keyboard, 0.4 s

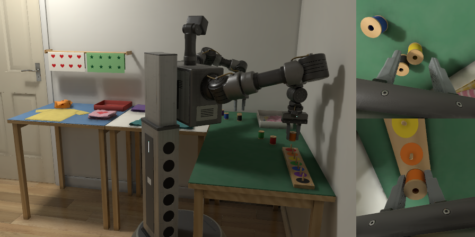R 549 479 1521, 0 100 -1, -99 0 15, 31. L 421 501 2224, 0 100 0, 93 0 38, 49. Base. Camera 1332, 0 25 97, 100 -1 0

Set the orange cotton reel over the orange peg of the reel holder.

R> d1 f7 s13 x9 L> d1 f1 s3 e3
